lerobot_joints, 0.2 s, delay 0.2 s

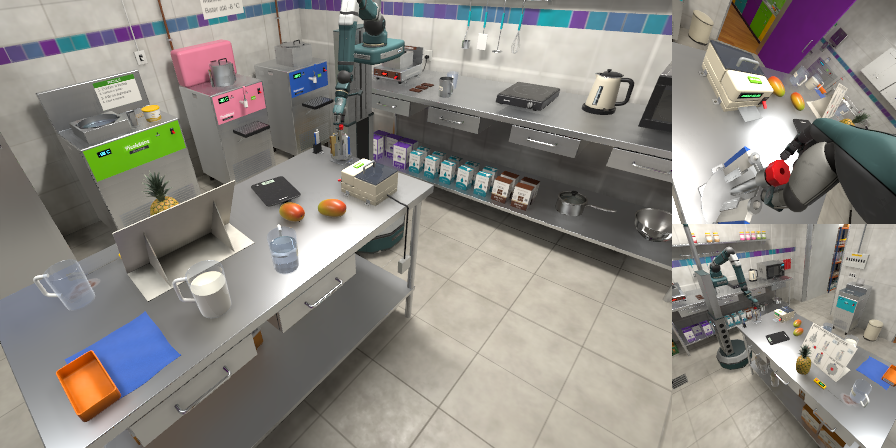R joints 72 54 113 -24 -4, 232 -498 1086, -4 -2 -100, 36 -93 0, 28, tips 16 16 124, 15 76 125, 6 44 73. Torso joints 980. Base. Camera 1482 -1837 1823, -57 58 -59, 74 67 -5
{"j1.pos": 72.3, "j2.pos": 54.2, "j3.pos": 112.8, "j4.pos": -24.2, "j5.pos": -4.5, "grip.pos": 30, "thumb_x.pos": 15.6, "thumb_y.pos": 16.5, "thumb_z.pos": 124.3, "index_x.pos": 15.1, "index_y.pos": 76.1, "index_z.pos": 125.4, "middle_x.pos": 6.4, "middle_y.pos": 43.5, "middle_z.pos": 73.0, "t1.pos": 980.1, "forward.pos": 0.0, "left.pos": 0.0, "turn_left.pos": 0.0}

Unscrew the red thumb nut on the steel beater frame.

{"j1.pos": 73.7, "j2.pos": 52.9, "j3.pos": 116.9, "j4.pos": -27.0, "j5.pos": -0.1, "grip.pos": 29, "thumb_x.pos": 15.4, "thumb_y.pos": 16.8, "thumb_z.pos": 124.3, "index_x.pos": 15.1, "index_y.pos": 76.3, "index_z.pos": 125.4, "middle_x.pos": 6.5, "middle_y.pos": 43.1, "middle_z.pos": 73.5, "t1.pos": 980.1, "forward.pos": -0.1, "left.pos": 0.0, "turn_left.pos": 0.0}
